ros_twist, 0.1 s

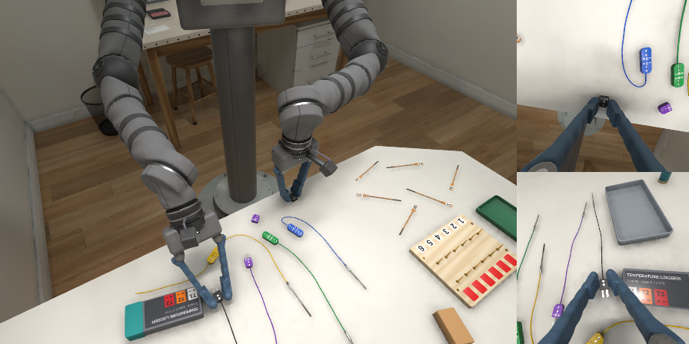R 804 -108 798, 60 24 -76, 37 -93 0, 14. L 567 88 794, 0 0 -100, 40 -92 0, 16. Camera 1042 -61 1381, -69 10 -72, 14 99 -1

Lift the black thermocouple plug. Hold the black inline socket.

right_twist: {linear: {x: 0.000, y: 0.000, z: 0.000}, angular: {x: 0.00, y: 0.00, z: 0.00}}
right_gripper: {position: 0.000}
left_twist: {linear: {x: 0.000, y: 0.000, z: 0.000}, angular: {x: 0.00, y: 0.00, z: 0.00}}
left_gripper: {position: 0.000}
